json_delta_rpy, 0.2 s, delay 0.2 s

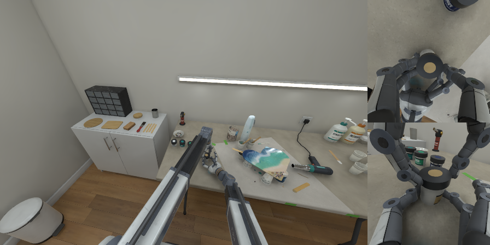R 691 -42 23, 79 56 -26, 61 -77 19, 66, tips 0 -23 148, 12 89 138, -12 33 147. L 698 -42 63, 8 -9 -99, 75 -65 12, 45, tips 0 35 145, 12 -28 146, -12 -27 146. Camera 48 16 807, 81 15 -57, 18 -98 0

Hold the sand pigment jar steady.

{"right": {"grip": 0.41}, "left": {"position": {"x": 0.5, "y": 0.7, "z": -1.7}, "rotation": {"roll": 0.5, "pitch": 0.7, "yaw": 0.0}, "grip": 0.24}}
